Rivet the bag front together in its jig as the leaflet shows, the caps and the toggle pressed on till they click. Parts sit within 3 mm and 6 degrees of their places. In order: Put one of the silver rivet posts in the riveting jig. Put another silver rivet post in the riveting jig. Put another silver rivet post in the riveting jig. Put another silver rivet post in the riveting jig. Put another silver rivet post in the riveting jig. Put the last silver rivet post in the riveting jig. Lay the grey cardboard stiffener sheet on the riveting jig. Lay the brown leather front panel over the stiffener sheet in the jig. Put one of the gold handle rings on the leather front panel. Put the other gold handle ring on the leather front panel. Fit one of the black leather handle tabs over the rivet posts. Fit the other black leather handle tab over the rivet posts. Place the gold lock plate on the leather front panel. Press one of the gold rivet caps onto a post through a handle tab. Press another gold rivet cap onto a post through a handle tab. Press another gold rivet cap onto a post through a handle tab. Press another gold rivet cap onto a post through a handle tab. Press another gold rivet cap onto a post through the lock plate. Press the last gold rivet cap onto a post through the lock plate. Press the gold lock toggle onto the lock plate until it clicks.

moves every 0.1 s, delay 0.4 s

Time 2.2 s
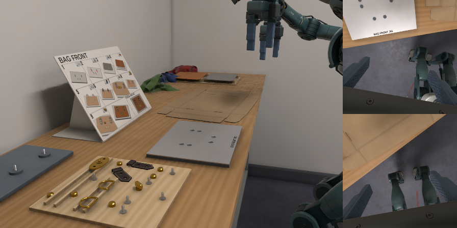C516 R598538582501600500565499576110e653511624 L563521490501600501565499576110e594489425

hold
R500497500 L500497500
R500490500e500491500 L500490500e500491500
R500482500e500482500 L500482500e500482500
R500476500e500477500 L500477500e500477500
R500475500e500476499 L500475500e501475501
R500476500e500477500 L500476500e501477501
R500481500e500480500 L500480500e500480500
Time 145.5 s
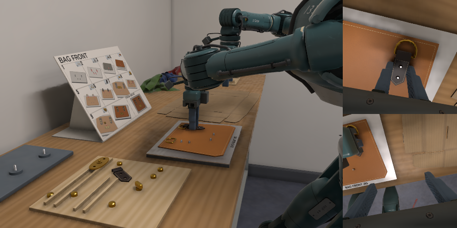C516 R547553525500600500531500595092e606505571 L517586504500600500532500595027e516526428

L500501500500500500507
hold
hold
L500500501
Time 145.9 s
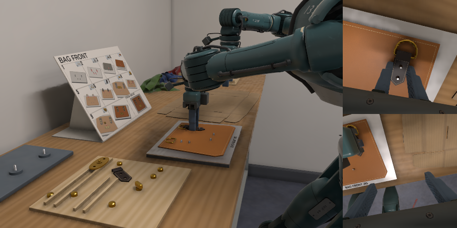C516 R547553525500600500531500595092e606505571 L517587504500600500532500595027e516526428

L500495501
L500487500
L496478493500502500500
L490474485500504500500
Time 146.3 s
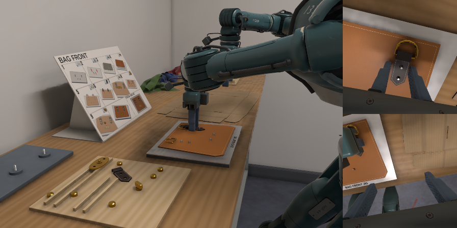C516 R547553525500600500531500595092e606505571 L517587503500600500532500595033e516526428

L481482471500507500500
L475492460500510499500e477494460
L471499453500512499500
L470500453500512500500
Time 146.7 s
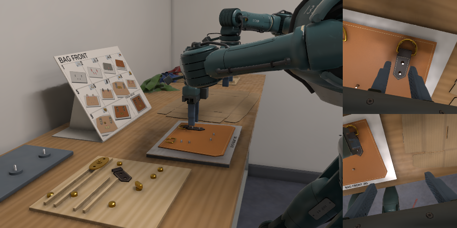C516 R547553526500600500531500595092e606505571 L516581502500600500534500594034e515524427

L471500453499511500500
L471501453499511500500
L470501453499512500500e492494457
L470500453500512500500
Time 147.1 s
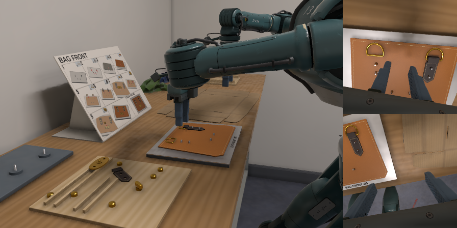C516 R547553525500600500531500595092e606505571 L505577485500600501547499588034e506522412

L471499454500511500500
L471500453499511499500
L471501453499511499500
L471501453499511500500
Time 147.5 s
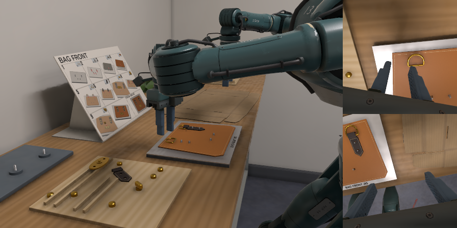C516 R547553525500600500531500595092e606505571 L492577465500600500562500579034e501521392

L473500456500511500500
L474500459500511500500
L478503464500509500500e505494477
L482507471500507500500e504497484
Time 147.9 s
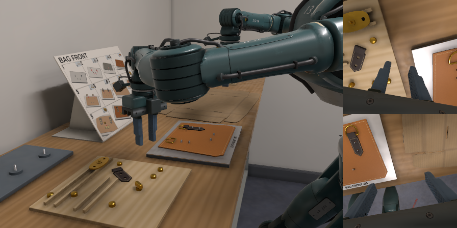C516 R547554525500600500531500595092e606505571 L480577446500600500574500568034e501520375

L489511483499505500500
L496515493
L499510498
hold
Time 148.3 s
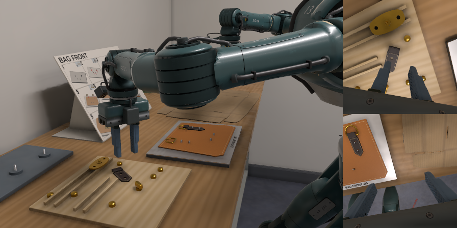C516 R547553525500600500531500595092e606505571 L470578429500600501583499556034e503518363

hold
hold
L501507501
L501514501
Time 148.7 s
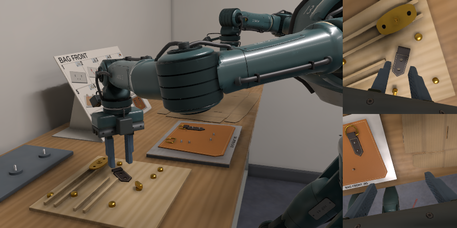C516 R547553525500600500531500595092e606505571 L467583426500600500584500554034e504520361

L501517501
L500513501
L501510500
L500507500
L500504500
